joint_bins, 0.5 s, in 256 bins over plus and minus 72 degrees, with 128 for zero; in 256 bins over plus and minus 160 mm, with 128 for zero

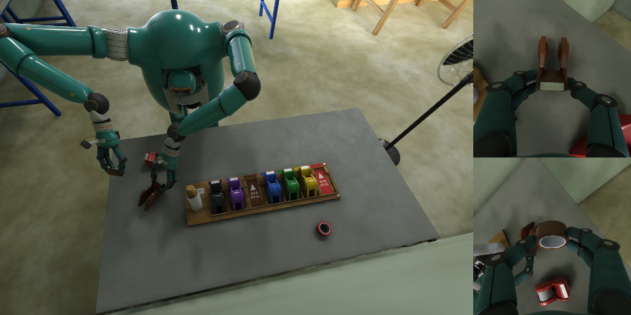R joints 128 86 -127 134 52 -52 -147, 476 -284 159, 62 -4 -79, -46 -83 -32, 44, tips 0 -31 145, 12 30 147, -12 31 147. L joints 106 24 -103 92 -132 37 -15, 517 -153 62, 48 -48 -73, -71 -71 0, 38, tips 0 28 145, 12 -28 146, -12 -28 146. Torso joints 473. Base. Camera 909 72 879, -49 11 -87, 18 98 3

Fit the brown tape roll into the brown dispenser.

106 129 131 110 69 169 106 60 128 128 128 128 128 128 128 128 128 124 125 128 125 124 128 129 47 128 128 128 128 128 128 128 128 128 128 128 128 128
